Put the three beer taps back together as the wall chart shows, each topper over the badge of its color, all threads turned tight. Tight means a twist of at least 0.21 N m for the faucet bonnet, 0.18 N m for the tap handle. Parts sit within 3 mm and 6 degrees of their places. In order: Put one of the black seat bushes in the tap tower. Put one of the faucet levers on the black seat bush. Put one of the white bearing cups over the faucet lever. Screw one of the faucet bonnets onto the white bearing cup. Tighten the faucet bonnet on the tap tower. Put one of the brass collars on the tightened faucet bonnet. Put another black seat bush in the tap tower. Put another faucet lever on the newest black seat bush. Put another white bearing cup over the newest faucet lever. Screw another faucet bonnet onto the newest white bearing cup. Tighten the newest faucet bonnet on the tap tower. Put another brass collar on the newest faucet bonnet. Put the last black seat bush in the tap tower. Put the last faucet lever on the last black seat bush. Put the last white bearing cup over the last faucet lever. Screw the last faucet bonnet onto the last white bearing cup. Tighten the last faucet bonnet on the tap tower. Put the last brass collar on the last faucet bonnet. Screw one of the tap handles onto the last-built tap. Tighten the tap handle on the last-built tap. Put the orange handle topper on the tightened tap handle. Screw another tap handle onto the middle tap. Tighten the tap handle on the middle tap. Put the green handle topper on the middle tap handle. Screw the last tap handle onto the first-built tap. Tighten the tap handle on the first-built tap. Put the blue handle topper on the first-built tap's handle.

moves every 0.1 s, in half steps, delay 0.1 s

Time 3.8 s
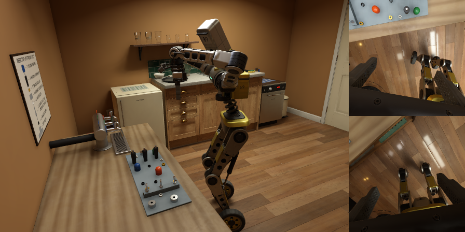C520 R500580616500600500503500600110e508535687 L500574529500600500503500600110e565532500

hold
R500494500 L500494500
R500480500e500482500 L500480500e500482500
R500464500e500464500 L500464500e500464500
R500454500e500456500 L500454500e500454500
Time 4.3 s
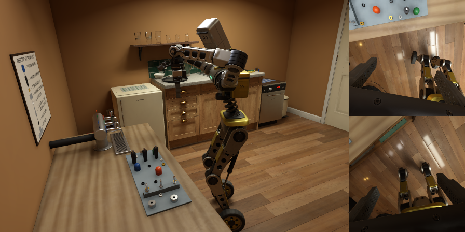C520 R500576616500600500503500600110e508534687 L500571529500600500503500600110e565530500

R500452500e501454498 L500452500e501454503
R500456500e501456498 L500456500e500458500
R500466500e499462502 L500466500e499462497
R500482500e497476501 L500482500e499476497
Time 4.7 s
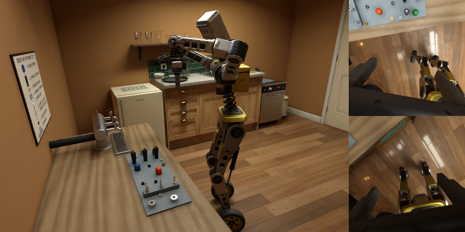C520 R500566616500600500503500600110e508522687 L500560529500600500503500600110e565518500

hold
hold
hold
hold
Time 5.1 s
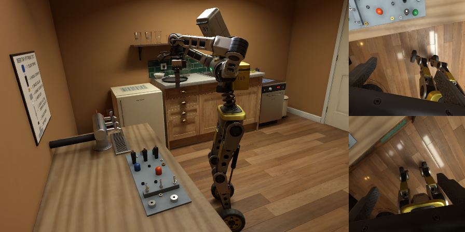C520 R500565616500600500503500600110e508521687 L500560529500600500503500600110e565517500

hold
B500500503
B500500510
B500500519
B500500528
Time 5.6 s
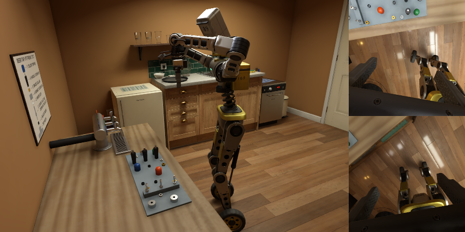C520 R500565614500600500501500600110e507521686 L502560527500600500501500600110e567517500

R501500498 L501500498 B500500537
B500500544
R501500498 L501500498 B500500552
L501500498 B500500558
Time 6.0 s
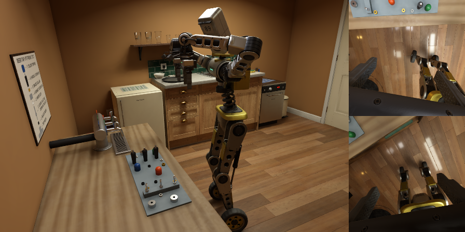C520 R501565602500600500487500599110e498521673 L516560516500600500486500599110e585517498

B500500564
L503500500 B500500569
B500500574
B500500577
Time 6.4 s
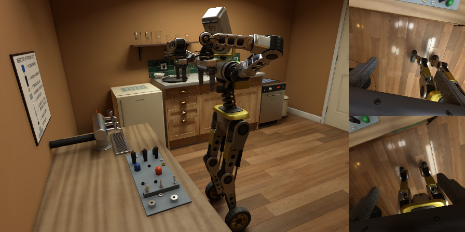C520 R506565587500600500469500595110e491521659 L536560505500600500469500595110e604518500

B500500579
B500500579
B500500579
B500500579
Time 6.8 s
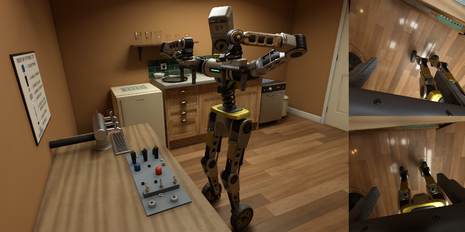C520 R518565567500600500444500583110e484521629 L569560496500600500444500583110e639518511

B500500577
B500500574
R500500500 B500500570
B500500565
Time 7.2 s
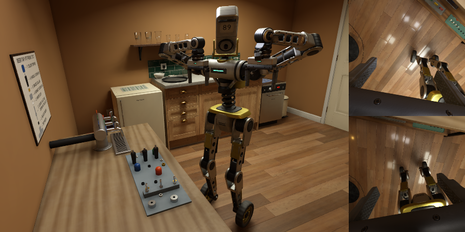C520 R532565553500600500427500568110e484521606 L598560496500600500426500568110e662518526

B500500559
B500500553
L498500500 B500500545
B500500537
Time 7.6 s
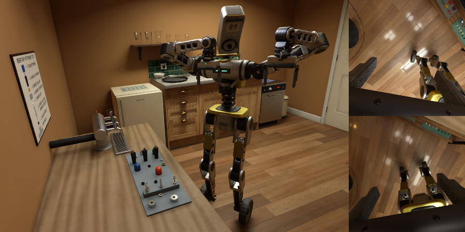C520 R543565546500600500417500556110e487521593 L617560499500600500417500556110e674518537

B500500529
B500500521
B500500512
R498500502 L498500498 B502500504
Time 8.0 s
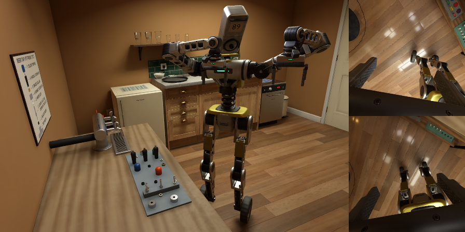C520 R549565542500600500413500549110e490521583 L627560502500600500413500549110e682518547

B509500500
B521500499
B533500500
L496502496 B544500500
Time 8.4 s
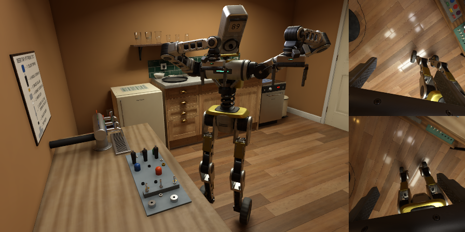C520 R545565536500600500413500549110e486521576 L622559495500600500413500549110e678517539

B552500500
B558500500
B562500500
B564500499
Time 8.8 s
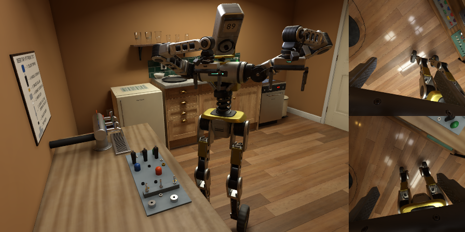C520 R532565514500600500413500549110e474521554 L610560473500600500413500549110e665517517

B562500499
B558500500
B552500500
B544500500
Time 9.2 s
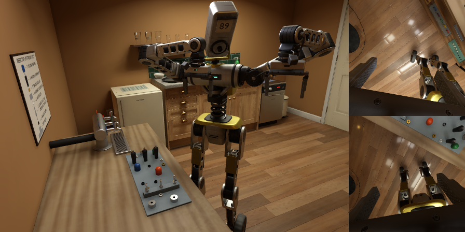C520 R519565491500600500413500549110e461521531 L597560450500600500413500549110e652517494

B534500500
B523500500
B511500500
R502498502
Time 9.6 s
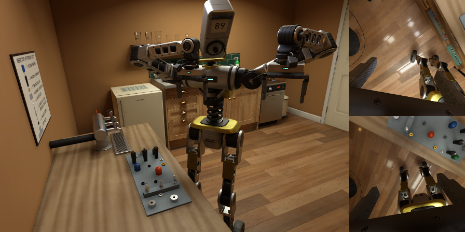C520 R514565481500600500413500549110e455521522 L591560440500600500413500549110e647517485

hold
hold
hold
hold
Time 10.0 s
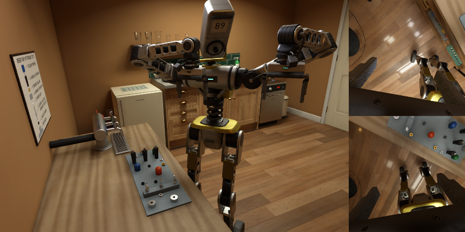C520 R514565481500600500413500549110e456521522 L591560441500600500413500549110e647517485

E491501
E469502
E439504
E407506
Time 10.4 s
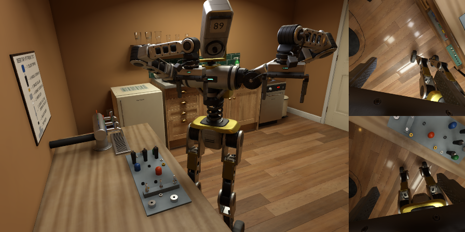C520 R514565481500600500413500549110e455521522 L591560441500600500413500549110e647517485

E380508
E360509
E349510
E347510
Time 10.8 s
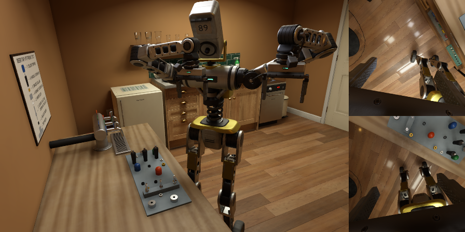C520 R514565481500600500413500549110e455521522 L591560441500600500413500549110e647517485

E355509
E373508
E399506
E431504
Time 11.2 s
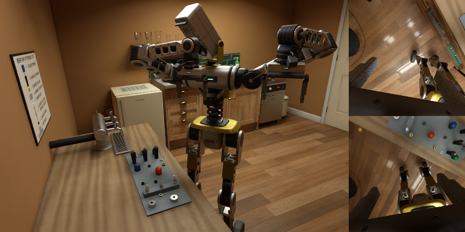C520 R514565481500600500413500549110e455521522 L591560441500600500413500549110e647517485

hold
hold
hold
hold
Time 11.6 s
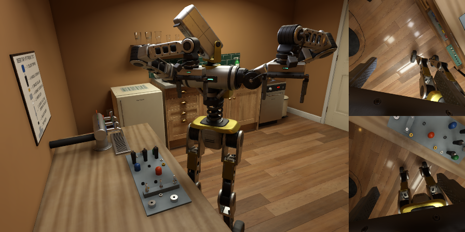C520 R514565481500600500413500549110e455521522 L591560441500600500413500549110e647517485

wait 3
R498502499
R483510495500506500500
R457528490499516498500e466528511
R429550487499524498500e445552518
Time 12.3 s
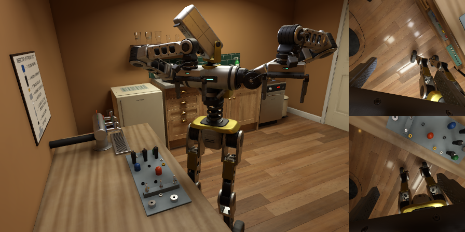C520 R510568480501600499416501554110e452524523 L592560441500600500413500549110e647517485

R407572491499532498500e434566530
R397586499499536498500e428574543
R399590512500536500500e435576549
R409586521501534502500e447570550
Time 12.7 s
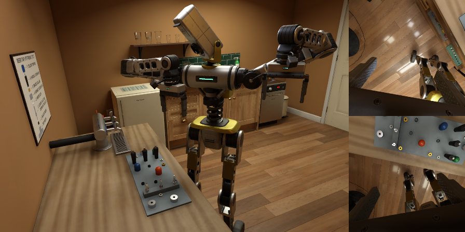C520 R491583479502600498430503571110e440535529 L591560441500600500413500549110e647517485

R429572524503528503500e461552545
R454548519503518503500e477530531
R479524509e490512516
Re497508503
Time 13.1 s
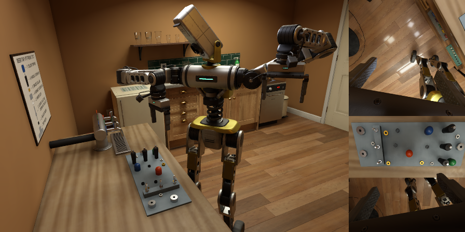C520 R477597484500600500444500583110e431547539 L591560441500600500413500549110e647517485

hold
hold
R498502499500500500491
R493510494500502500500
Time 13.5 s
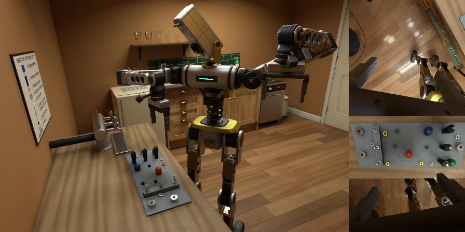C520 R477597484500600500444500583110e431548539 L591560441500600500413500549110e647517485

R485524486500504500465
R471552476
R459582466500502500469
R453604460498504499500
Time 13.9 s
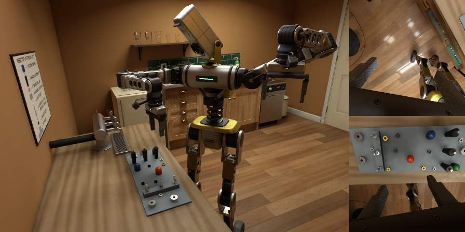C520 R471609478500600501446500584046e431554538 L591560441500600500413500549110e647517485

R451612458498504501481
R449614457499504502500
R451614458
R455608461498502499500
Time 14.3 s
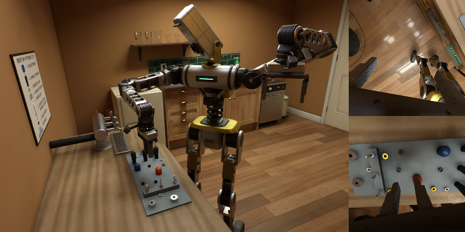C520 R460633469500600501448499585027e434565535 L591560441500600500413500549110e647517485

R459596466498504499500
R472568474
R484540483498502501500
R492518492
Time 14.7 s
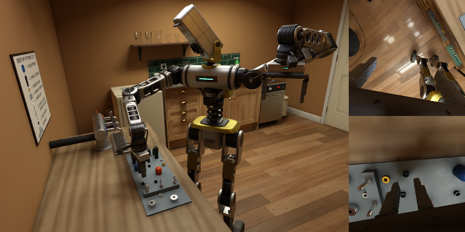C520 R454649464500600500450500587027e439573531 L591560441500600500413500549110e647517485

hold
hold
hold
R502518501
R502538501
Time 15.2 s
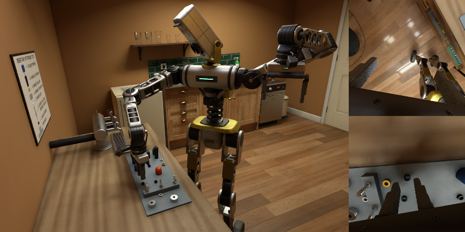C520 R453650463500600499450501587027e439574531 L591560441500600500413500549110e647517485

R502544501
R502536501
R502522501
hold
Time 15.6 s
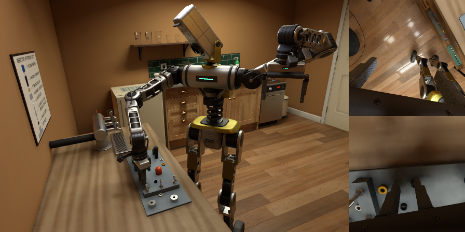C520 R454659464500600500450500587027e441578530 L591560441500600500413500549110e647517485

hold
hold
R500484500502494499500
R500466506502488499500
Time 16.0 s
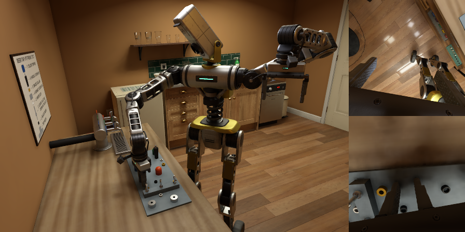C520 R454659464500600500450500586027e441577530 L591560441500600500413500549110e647517485

R503450534500486500500
R505442568500488500500e447460558
R508452600500488500500e441460579
R512472617500486500500
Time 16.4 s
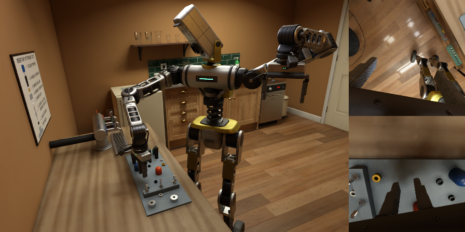C520 R455648474500600500441500581027e431570541 L591560441500600500413500549110e647517485

R512494617501486498500
R510510602502486499500
R506522568502486501500
R503524534502488501500
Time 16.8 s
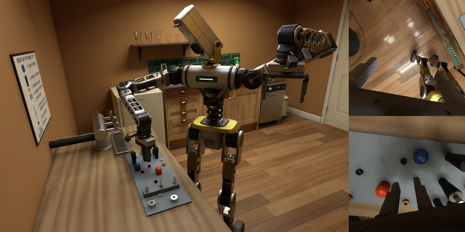C520 R457647497500600500433500574027e425568558 L591560441500600500413500549110e647517485

R501516511
R501506502500498500500
hold
hold
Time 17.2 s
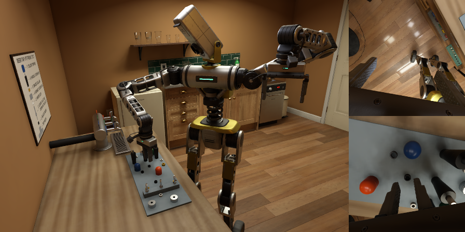C520 R457650499500600500430500571027e425569559 L591560441500600500413500549110e647517485

R500520500
R499538502
R499544502
R500536500
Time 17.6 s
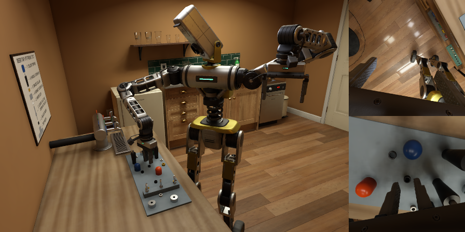C520 R457655500500600500430500571027e426572558 L591560441500600500413500549110e647517485

R500522500
R500506500500498500500
hold
hold
